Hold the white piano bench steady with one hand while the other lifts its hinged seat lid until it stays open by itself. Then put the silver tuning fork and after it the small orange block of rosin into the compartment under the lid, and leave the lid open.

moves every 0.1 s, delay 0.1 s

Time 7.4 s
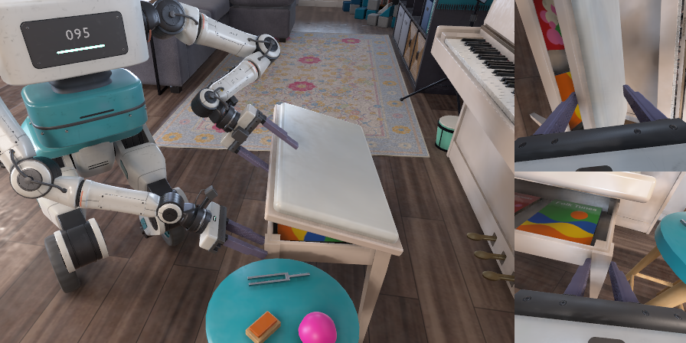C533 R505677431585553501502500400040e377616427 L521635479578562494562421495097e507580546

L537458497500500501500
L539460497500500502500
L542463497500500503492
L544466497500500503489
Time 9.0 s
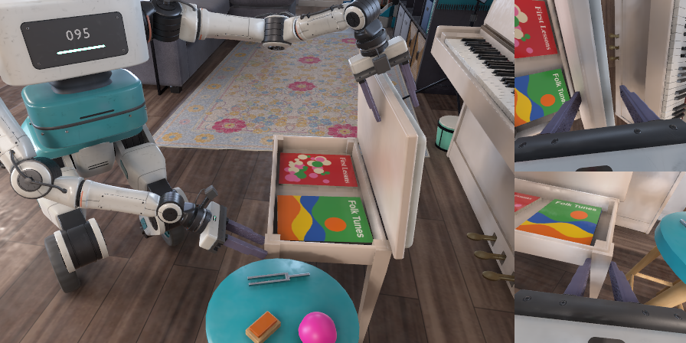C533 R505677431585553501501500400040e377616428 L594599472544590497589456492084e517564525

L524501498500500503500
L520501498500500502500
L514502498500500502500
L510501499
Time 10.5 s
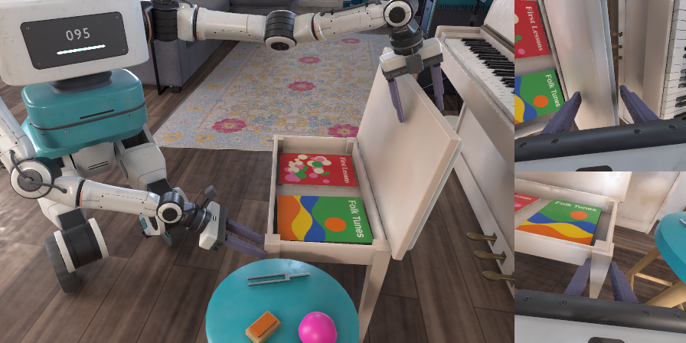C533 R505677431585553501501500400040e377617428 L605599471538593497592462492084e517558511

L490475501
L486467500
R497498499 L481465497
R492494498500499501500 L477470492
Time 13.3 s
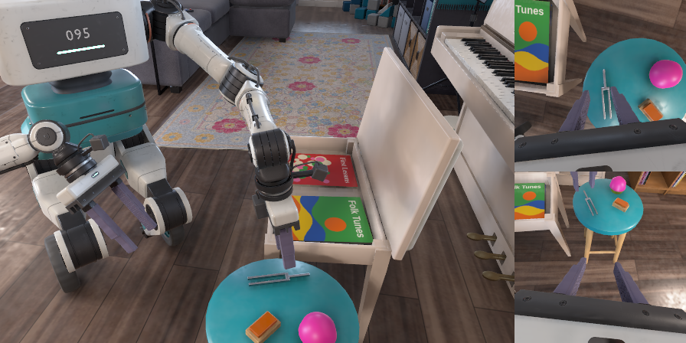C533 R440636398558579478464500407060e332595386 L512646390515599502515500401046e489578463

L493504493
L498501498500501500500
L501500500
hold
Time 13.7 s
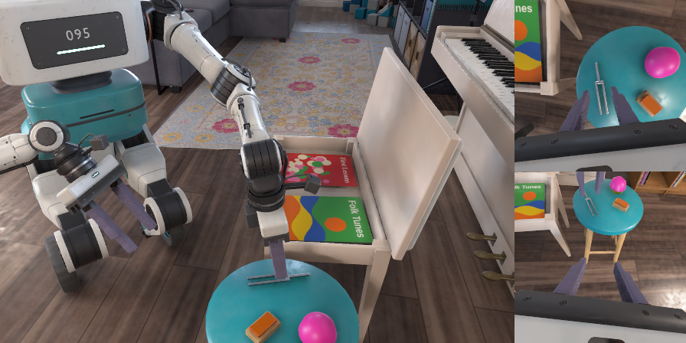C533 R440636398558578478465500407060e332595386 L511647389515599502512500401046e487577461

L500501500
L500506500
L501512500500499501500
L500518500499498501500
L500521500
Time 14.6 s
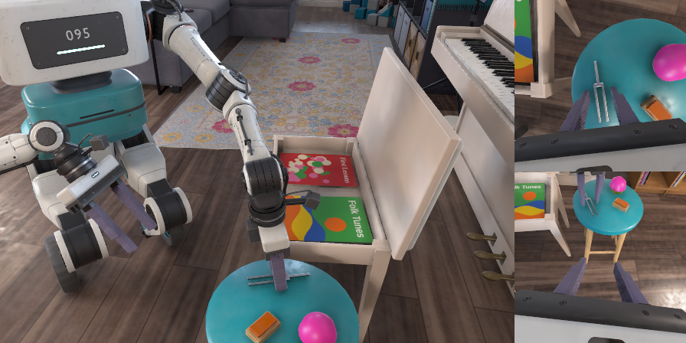C533 R440636398558578478465500407060e332595386 L511657389514599501514499401046e484580460

L500500500500500500460
L501500500500500500460
L500500500500500500460
L500500500
L500500500500500500465
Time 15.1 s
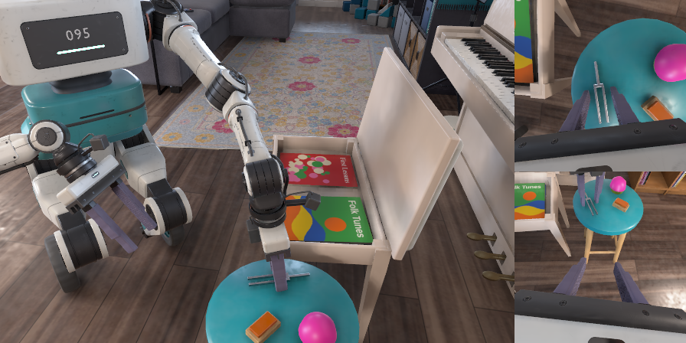C533 R440636398558578478465500407060e332595386 L511657389514599501514499401025e484580460

hold
hold
hold
L500495500
L500489500
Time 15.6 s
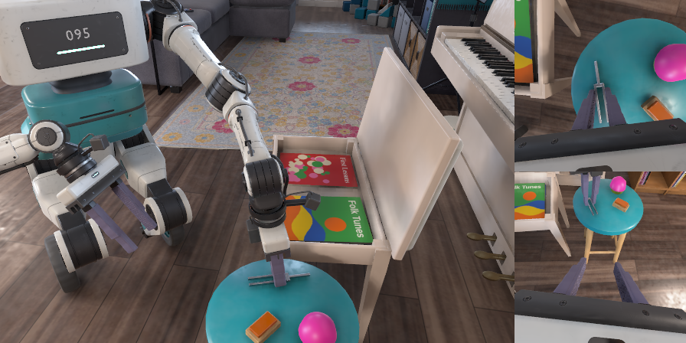C533 R440636398558578478465500407060e332595386 L511656389514599501514499401021e484580460

L500480500
L500472500501500500500
L501467502
L501467505e514488507
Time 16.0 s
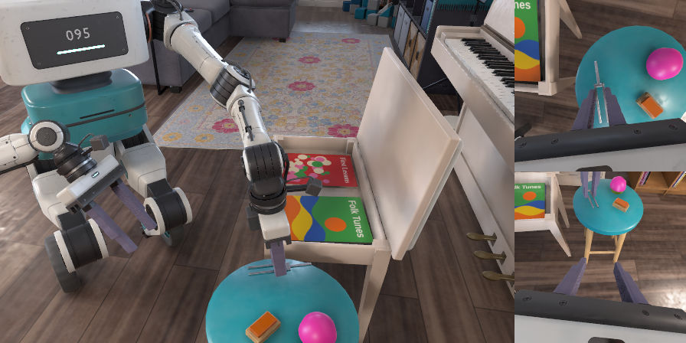C533 R440636398558578478465500407060e332595386 L511645389514599502514500401021e487577462

L503472516
L506478527501501500500
L508489539501502501500
L509499546501503501500
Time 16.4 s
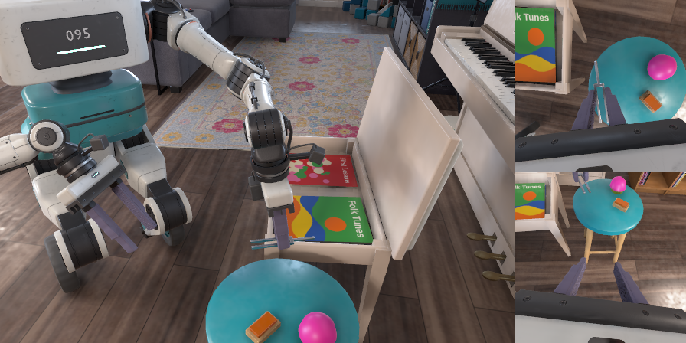C533 R440636398558578478465500406060e332595386 L514635400514599502512500401021e499577473

L510508549501503501500
L510514549501503501500
L510518549500503501500
L511519549500503500500
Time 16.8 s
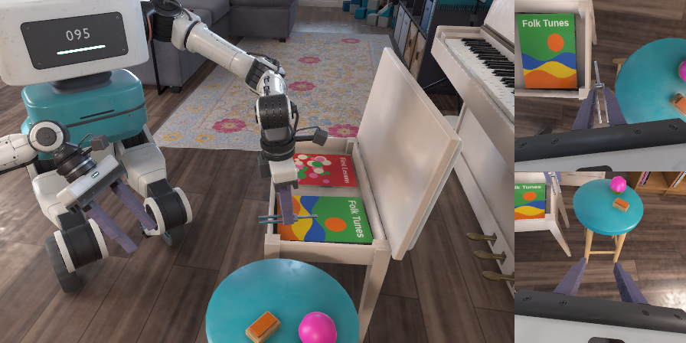C533 R440636398558578478465500406060e332595386 L518640421514599501507500400021e508583495

L510518548501503500500
L510518548501503501500
L510518548
L510518548500502500500
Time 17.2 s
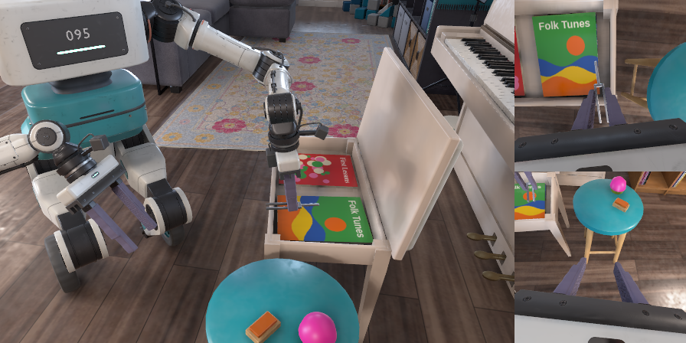C533 R440636398558578478465500406060e332595386 L523648442514599501503500400021e511584517

L510518548500503500500
L510518548501503501500
L510518548501503501500
L510518547500503500500
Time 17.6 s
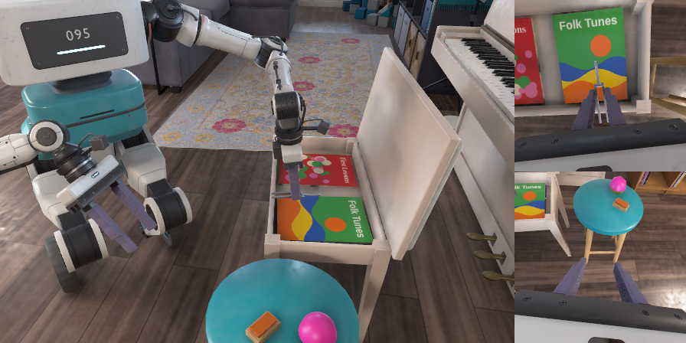C533 R440636398558578478465500406060e332595386 L528656464514599500499501400021e511578537

L510518547500503500500
L510518548500503500500
L510520547500503500500
L509523543
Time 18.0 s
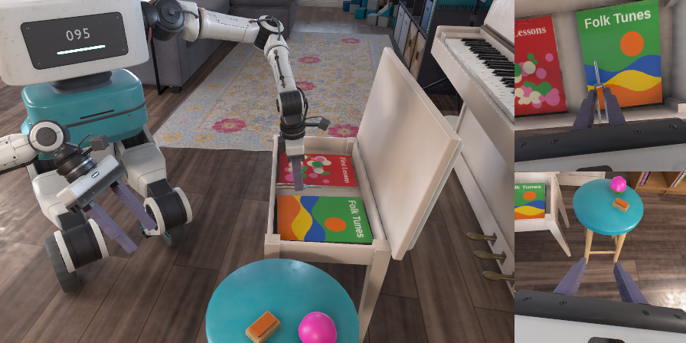C533 R440636398558578478465500407060e332595386 L533665484514599499494500400021e509566552

L508527536501502500500
L505529527
L503527515500501500500
L501522507
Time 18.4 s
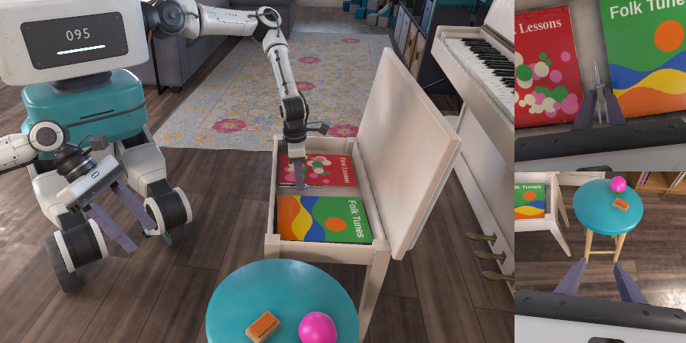C533 R440636398558578478465500407060e332595386 L536677496513599499492500400021e508565554

L501514503
L500507500500500499513
L500503499
hold
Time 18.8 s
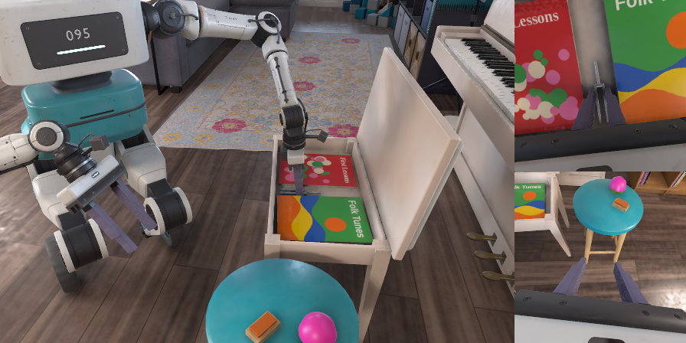C533 R440636398558578478465500407060e332595386 L536681497514599499492500400021e508568554

hold
hold
hold
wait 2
L500496500
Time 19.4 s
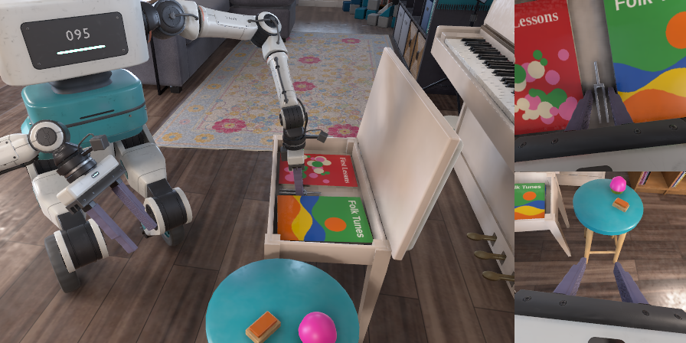C533 R440636398558578478465500407060e332595386 L536681497514599499492500400034e508568554

L500491500
L500481500
L499472498
L498468489499502499500
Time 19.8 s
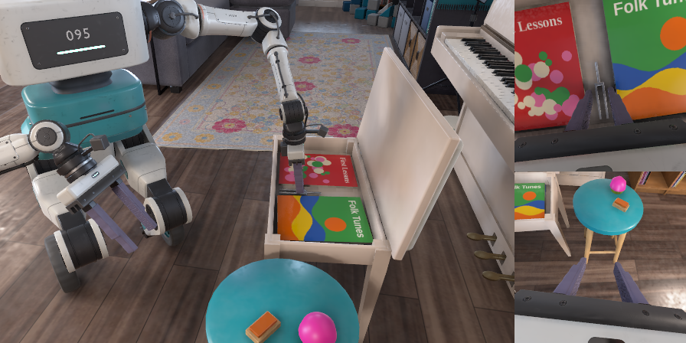C533 R440636398558578478464500407060e332595386 L536673497515599499491500400034e508562555

L496470479499503498540
L493476466498505496540
L491482457498506495540
L490485452498507494540
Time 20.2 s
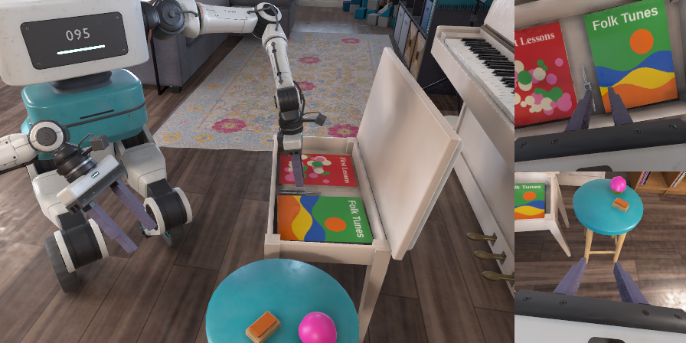C533 R440636398558578478464500407060e332595386 L532662483520598495484498401034e508564553

L490486451497507494540
L490486450497507494533e505524475
L490486450497507494500e505522471
L489486450497507494500
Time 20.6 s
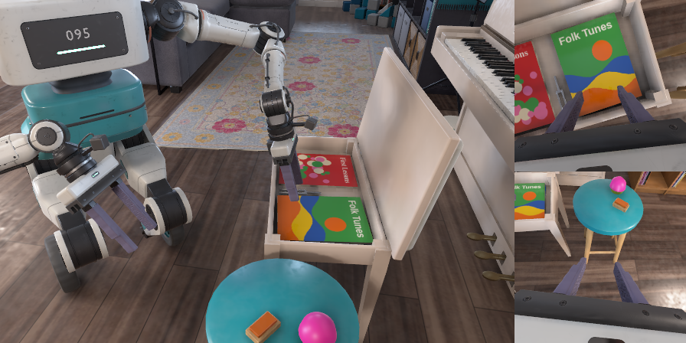C533 R440635398558578478464500407060e332595386 L528656461528595489473496404074e510575542

L489486451497507494500
L490486451497508494500
L490486450497508494500
L489486450497507494500
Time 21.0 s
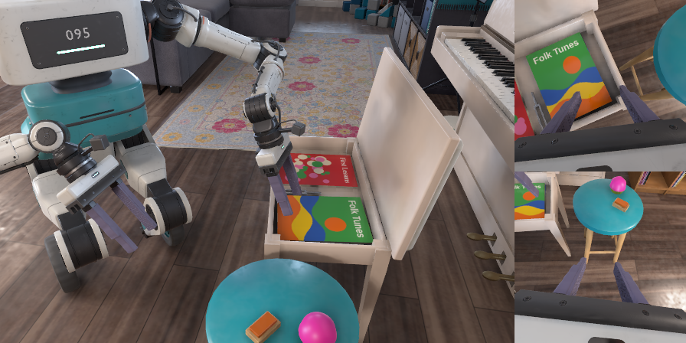C533 R440636398558579478464499407060e332595386 L523650439534592481462495408084e510584526

L489485450496507494500
L489485451496507493500
L489486451497507493500
L489488450497507494500
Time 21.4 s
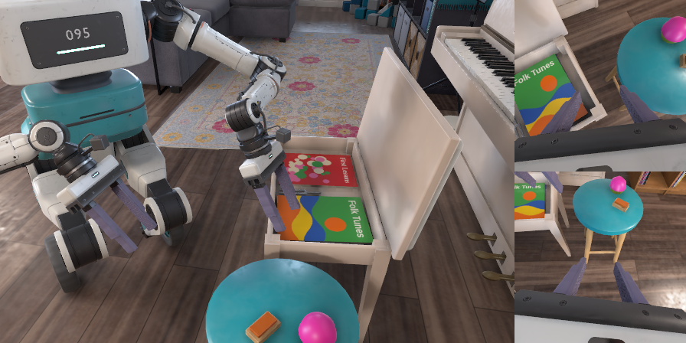C533 R440636398558579478464499407060e332595386 L517643417541587473452495412084e508589508

L489490449497508494500
L488494449497508494500
L488498449496507494500
L488500449496507494500
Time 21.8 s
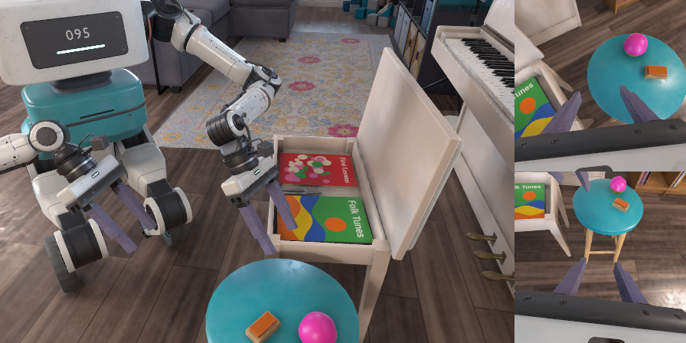C533 R440636398558579478464499407060e332595386 L512640395545582464442496418084e502590491

L488500449496507494500
L489501449496508494500
L489504450497508494500
L489507452497507494500
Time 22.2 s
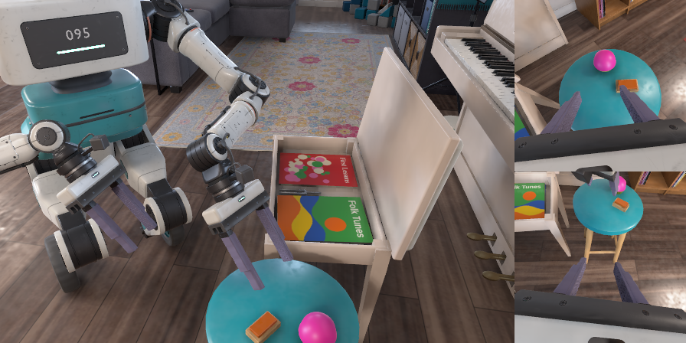C533 R440636398558579478464499407060e332595386 L507641375547577457434498425084e496590479

L489510457497506495500
L493510469497505496500
L496508481498504497500
L499505492
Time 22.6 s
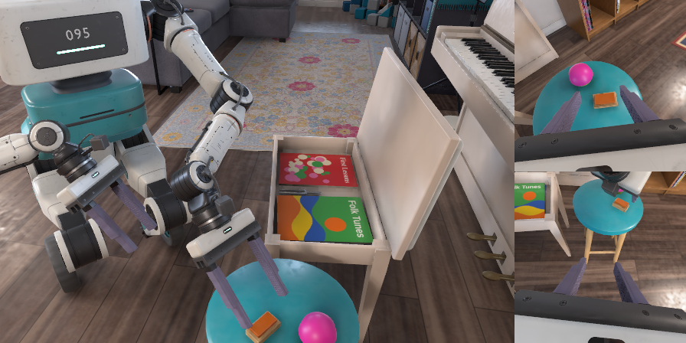C533 R440636398558578478464499407060e332595386 L503645358549571450428501431084e484589465

hold
hold
hold
hold
hold
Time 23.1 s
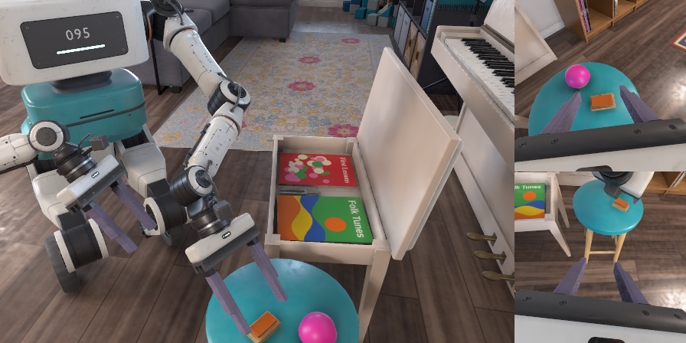C533 R440636398558578478464500407060e332595386 L503645358549571449428501431084e484589465

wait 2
L500507500499500500500
L500513500
L500519500
L500521500
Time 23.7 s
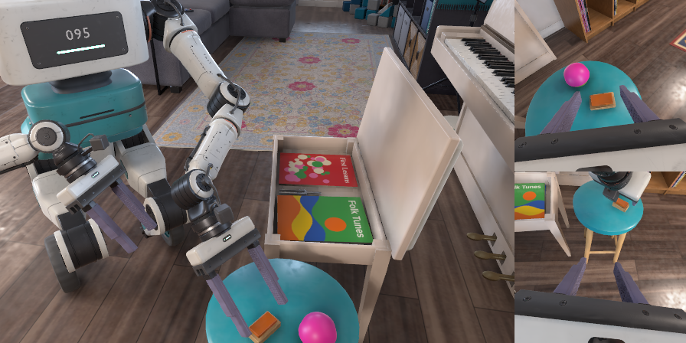C533 R440636398558579478464500407060e332595386 L503649357549571449428500431084e482591465

L500517500
L500510500
hold
hold
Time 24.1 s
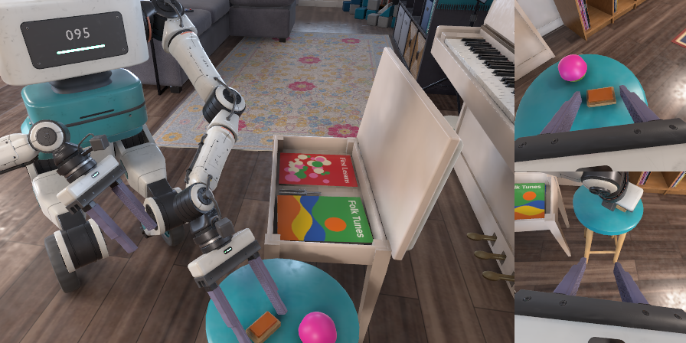C533 R440636398558578478464500407060e332595386 L503655357549571449428500431084e480592465

L500500500500500501460
L500500500500500500460
L501500500500500500460
hold
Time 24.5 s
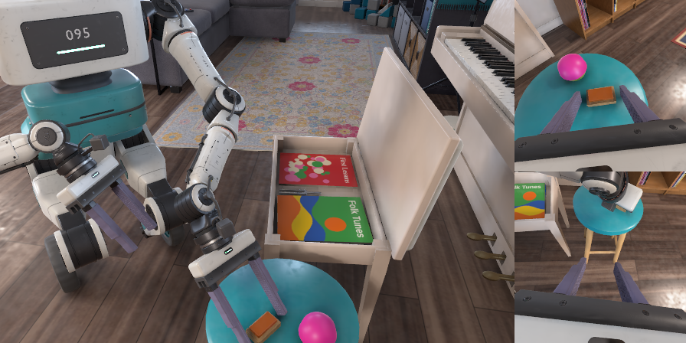C533 R440636398558578478465500407060e332595386 L503655357549571449427500431084e480592465

L500500500500500500460
L499500500500500500460
L500500500500500500490
L500500500500500500490
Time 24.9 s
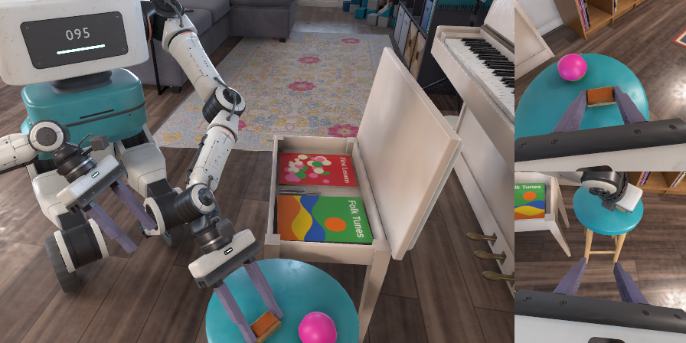C533 R440636398558578478465500407060e332595386 L503655357548571449428500431059e480592465

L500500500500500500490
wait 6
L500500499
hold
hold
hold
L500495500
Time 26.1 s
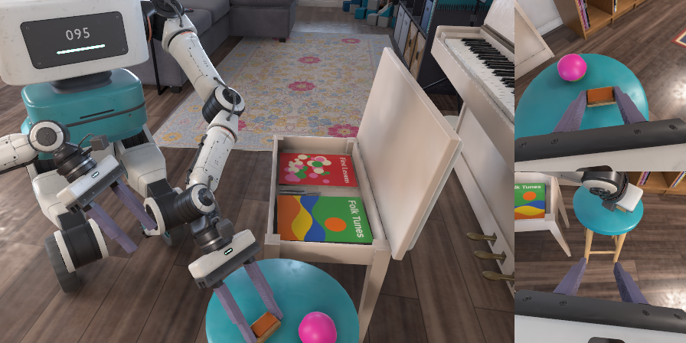C533 R440636398558578478465500407060e332595386 L503655357549571449428500431059e480592465

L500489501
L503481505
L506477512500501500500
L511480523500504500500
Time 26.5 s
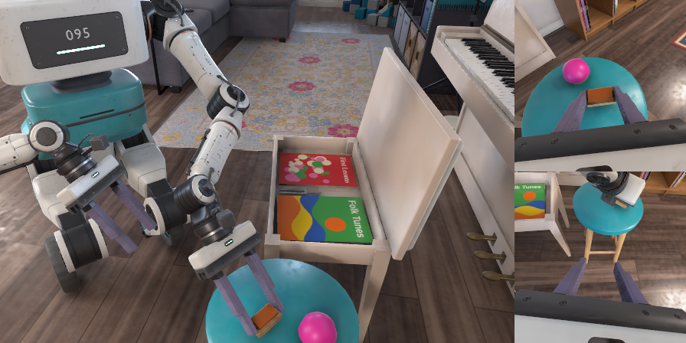C533 R440636398558578478465500406060e332595386 L504648360548571448427500432060e485591468

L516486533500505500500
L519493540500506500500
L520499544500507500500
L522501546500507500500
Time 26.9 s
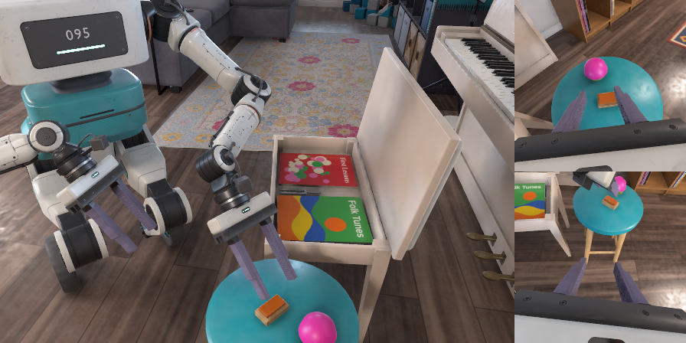C533 R440636398558578478465500406060e332595386 L512644376544570444421500439060e500591487

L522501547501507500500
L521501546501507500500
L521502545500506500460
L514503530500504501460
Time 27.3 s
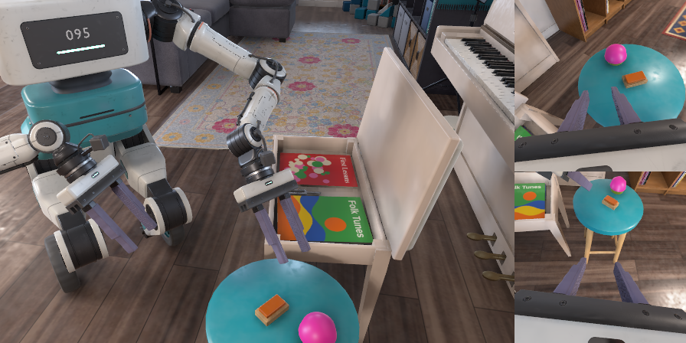C533 R440636398558578478465500406060e332595386 L522644397538570440415500447049e510586511

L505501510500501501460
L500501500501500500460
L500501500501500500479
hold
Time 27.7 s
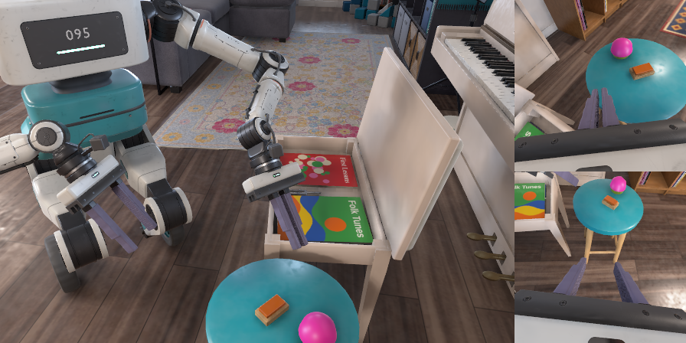C533 R440636398558578478465500406060e332595386 L523644399536571439414500448000e510585514

hold
R500500500 L497497494501499501540
L493494486503498502540
L488491475505497504540
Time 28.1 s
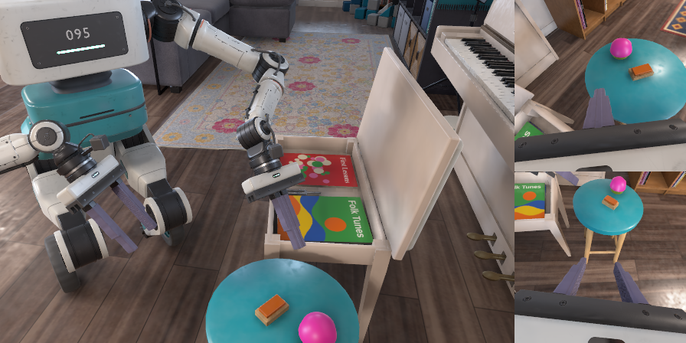C533 R440636398558578478464500407060e332595386 L522643396536573441415499447000e510585510

L485489466507495505540
L482492460509494506540
L480499458509494506540
L480507459508494506540
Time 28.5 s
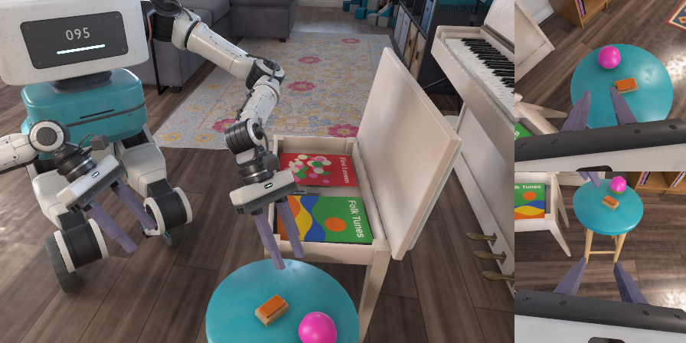C533 R440636398558579478464499407060e332595386 L514640380534582454420499440063e503583485

L482512462508494506521
L486512473506496504500
L491509483503498502500
L497506492
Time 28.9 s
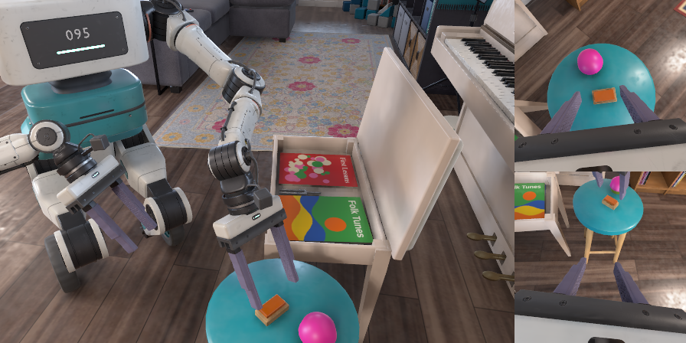C533 R440636398558578478464499407060e332595386 L507645368531588464424500435084e492581469

hold
hold
hold
hold
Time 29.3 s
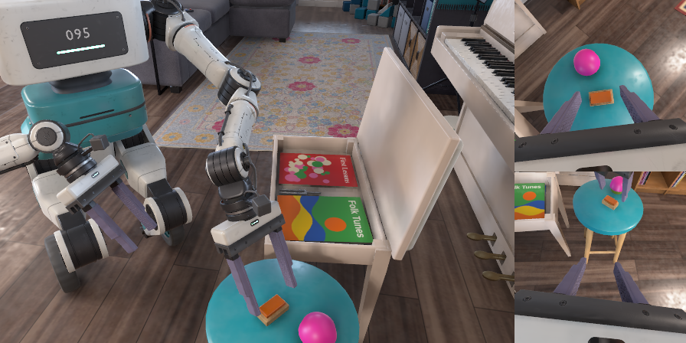C533 R440636398558578478464500407060e332595386 L507646367531588464424500435084e490581466

L501506500
L501512500500499500500
L500518500
L500521500
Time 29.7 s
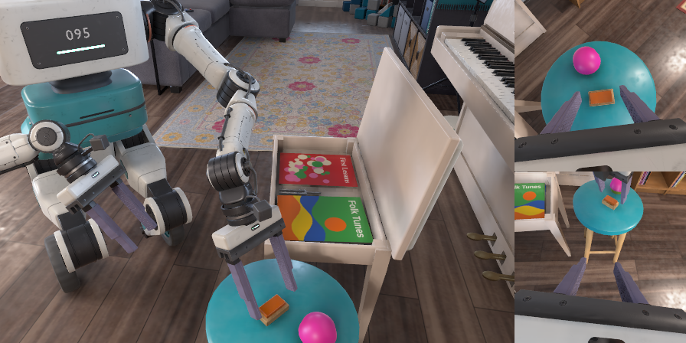C533 R440636398558578478464500407060e332595386 L507650367531588464424500434084e488583466

L501517501
L500509500
L500504500
L500502500
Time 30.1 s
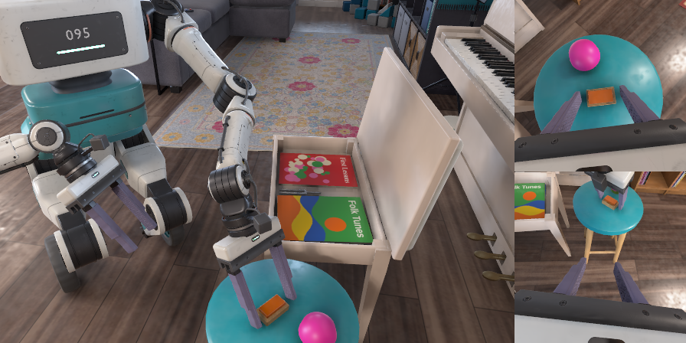C533 R440636398558578478465500407060e332595386 L507656367531588464424500435084e487585465

hold
L500500500500500500460
L500500500500500500460
L500500500500500500460
hold
L500500500500500500460
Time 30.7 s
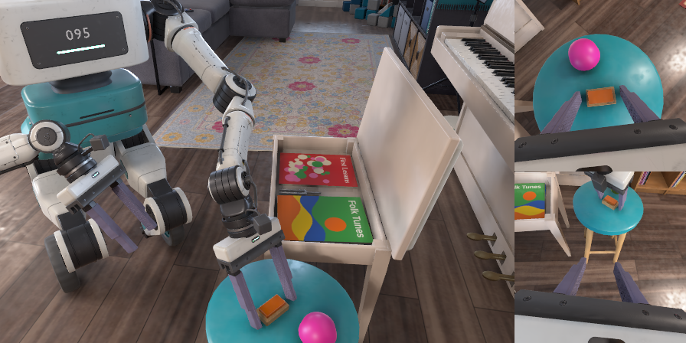C533 R440636398558578478465500407060e332595386 L507656367531588464424500434065e487585465

L500500500500500500460
L500500500500500500490
L500500500500500500490
L500500500500500500490
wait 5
L500495500
L500489501
L502481504500498501500
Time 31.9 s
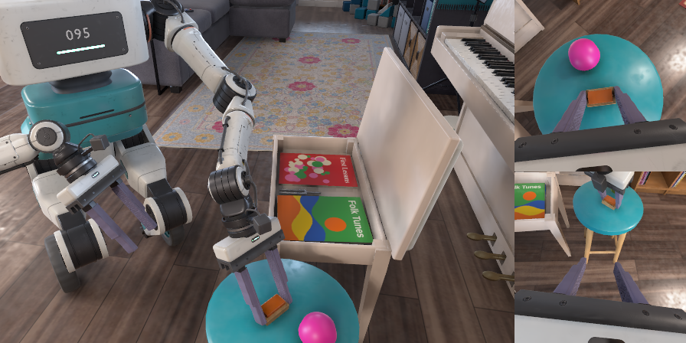C533 R440636398558578478465500407060e332595386 L507654367531588464424500434059e488584466

L505477510500495501500
L511479519500490500500
L515486528501486500500
L517493534501484500500
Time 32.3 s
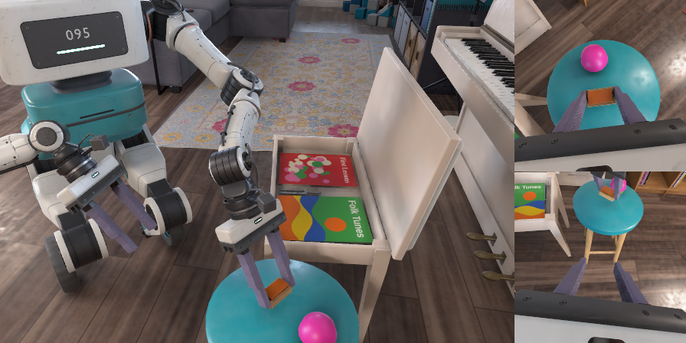C533 R440636398558578478465500406060e332595386 L511645373534588468432499427059e494583471

L518498537500483500500
L519500538500482500500
L519500539501482500500
L519500539501482500500
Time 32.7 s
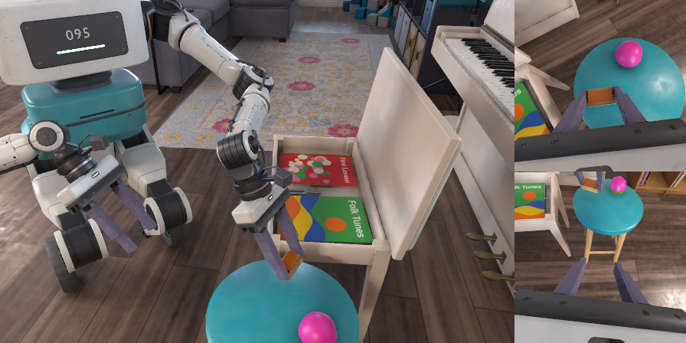C533 R440636398558578478465500407060e332595386 L519644390541588478454499411059e500584481

L519501538500482500500
L518503538500482500500
L518505538501482500500
L518507538501481500500
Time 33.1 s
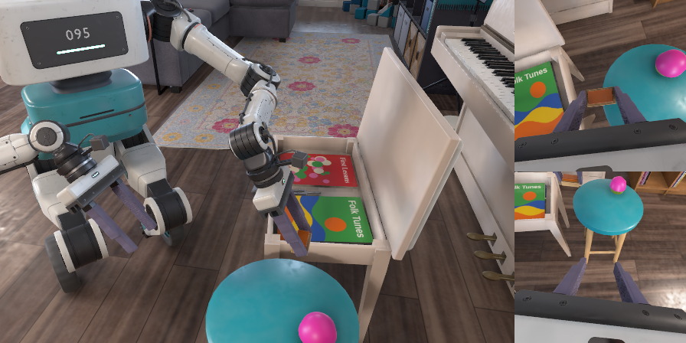C533 R440636398558578478465500407060e332595386 L528645406546588490479499402059e504586489

L518508538500482500500
L517509538500482500500
L517509538501482500500
L517509538501482500500
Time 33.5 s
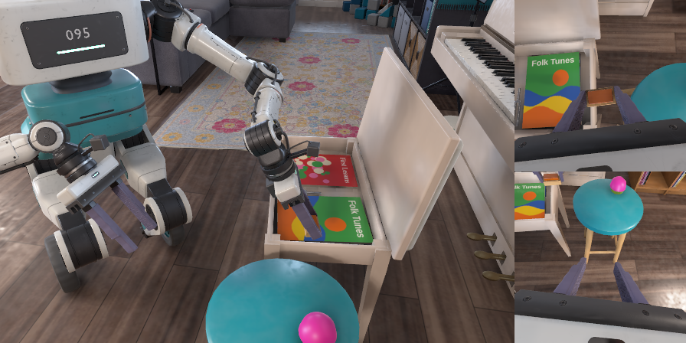C533 R440636398558578478465500407060e332595386 L536649423546589503508499400059e506587497

L517509538500482500500
L516509537500482500500
L516508538501482500500
L517508538501482500500
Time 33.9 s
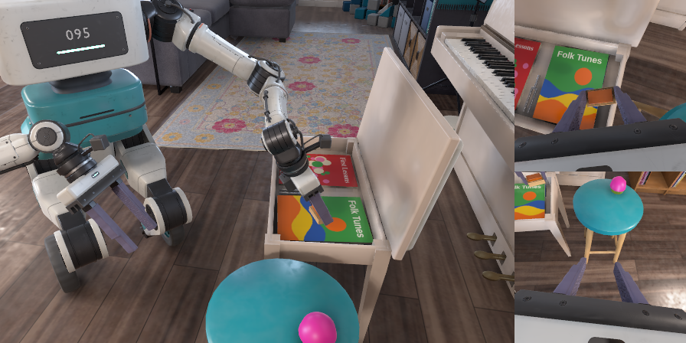C533 R440636398558578478465500407060e332595386 L543653440544589516535500406059e508588505

L516509537500482500500
L516509537500482499500
L516509538500482500500
L516508538500483500500e503496514
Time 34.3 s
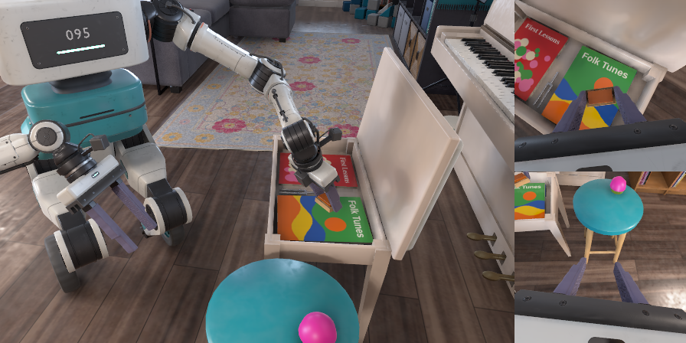C533 R440636398558578478465500407060e332595386 L550656454539588526556500417059e508589510

L515508537500483500500e503496513
L515509536500482500500e501498512
L515509537500482500500e501499509
L515509536501482500500
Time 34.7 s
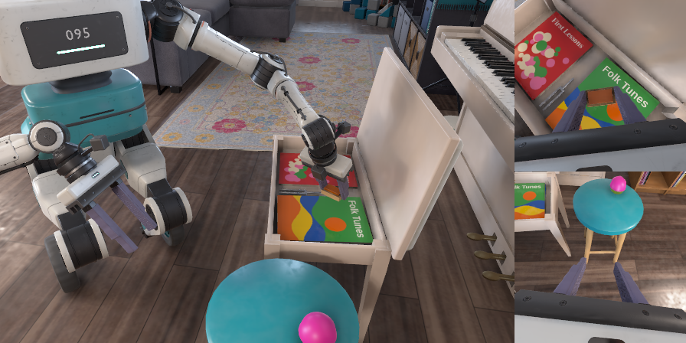C533 R440636398558579478465500407060e332595387 L558661473528589536579500439059e509587517

L515510536500482499500
L514514534500482499500
L513517531500483500500
L510522524500486500500
